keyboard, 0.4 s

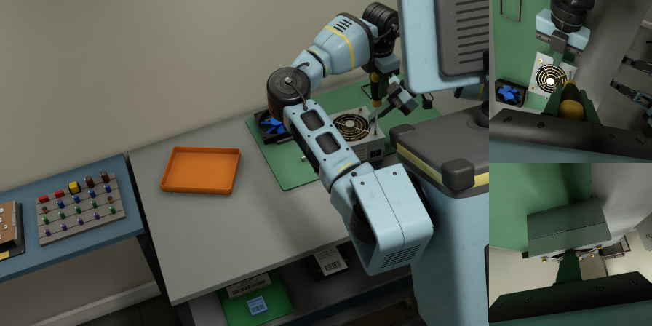R 234 1122 1231, -78 60 -19, 24 0 -97, 0. L 232 970 1174, 1 100 0, 38 0 -92, 31. Base. Camera 1235, -9 71 69, 99 13 0

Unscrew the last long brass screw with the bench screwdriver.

L> a3 f1 w1 q50 x31
